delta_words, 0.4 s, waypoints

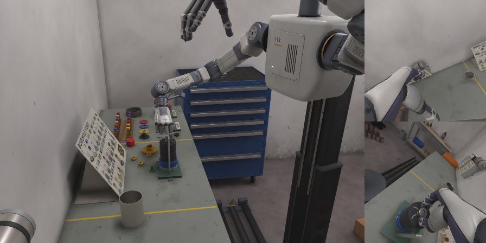R -73 613 1277, 0 100 0, 19 0 -98, 20, tips 15 30 124, 24 64 125, 7 65 125, -10 40 63, -21 39 57. L 60 92 760, 0 100 0, 93 0 38, 96, tips 15 12 123, 21 -106 124, 4 -106 125, -13 -107 122, -28 -104 102. Base. Camera 1589, 0 39 92, 100 1 0

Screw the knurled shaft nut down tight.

R left 1 near 1 cw 48 close 15t501509498i499494499m499494498r500500496l500501496 L right 0 B500500500
